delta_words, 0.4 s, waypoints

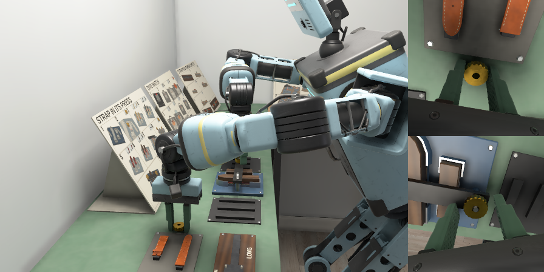R 107 433 1155, 0 100 0, -29 0 96, 46. L -71 487 833, 0 100 0, -98 0 19, 29. Base. Camera 500, -1 30 96, 100 2 0

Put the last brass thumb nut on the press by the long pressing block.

R right 6 up 46 away 40 tipaway 0 L right 4 up 68 away 4 close 28 B500500500
